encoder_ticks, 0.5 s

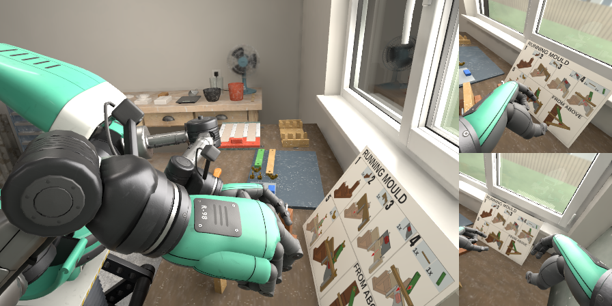R joints 118 90 -63 109 -76 82 -150, 450 -350 1167, 12 35 -93, 99 0 13, 36, tips 15 21 124, 24 72 125, 6 72 126, -10 41 66, -22 39 60. L joints 107 6 -84 106 36 -102 157, 519 -143 1047, 57 -55 -61, -69 -73 1, 35, tips 15 -12 125, 15 -81 125, 6 -44 74, -10 -40 66, -21 -39 60. Torso joints 181. Base. Camera 437 -600 1413, 0 92 -40, 100 -2 -6
3393,3071,1326,3293,1187,2980,344,36,15,21,124,24,72,125,6,72,126,-10,41,66,-22,39,60,3266,2113,1095,3250,2460,892,3830,35,15,-12,125,15,-81,125,6,-44,74,-10,-40,66,-21,-39,60,181,0,0,2048

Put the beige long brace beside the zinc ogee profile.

3393,3071,1326,3293,1187,2980,345,36,15,21,124,24,73,125,7,73,126,-10,41,67,-21,39,60,3266,2113,1096,3251,2460,891,3830,52,15,0,125,19,-95,126,5,-55,103,-10,-40,65,-21,-39,60,181,0,0,2048
